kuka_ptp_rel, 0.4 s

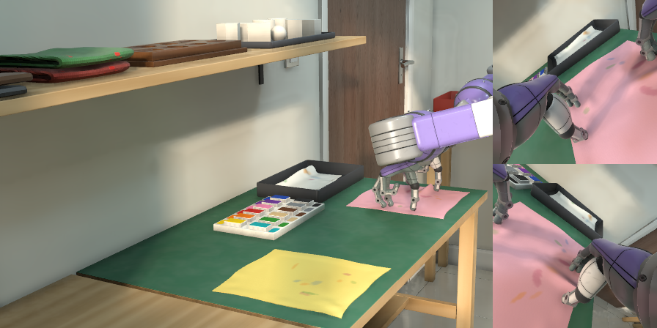R joints 120 50 -108 136 -146 78 -84, 449 -120 15, 2 0 -100, 100 2 2, 48, tips 15 5 124, 24 65 126, 6 71 125, -10 40 66. L joints 111 41 -98 134 33 -90 98, 444 74 15, 3 0 -100, -100 -2 -3, 51, tips 15 -5 124, 23 -65 126, 6 -77 126, -10 -40 66. Torso joints 317. Base. Camera -202 1750 544, 53 -82 -23, -84 -54 -3

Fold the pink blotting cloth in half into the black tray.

R: PTP_REL {A1 0.01, A2 0.01, A3 0.00, A4 0.05, A5 -0.02, A6 0.03, A7 0.02}
R: GRIP(39.1)
R: SET_index({index_x 0.2, index_y -5.6, index_z -0.4})
R: SET_middle({middle_x 0.0, middle_y -5.9, middle_z 0.4})
L: GRIP(45.6)
L: SET_index({index_x 0.1, index_y 6.6, index_z -0.6})
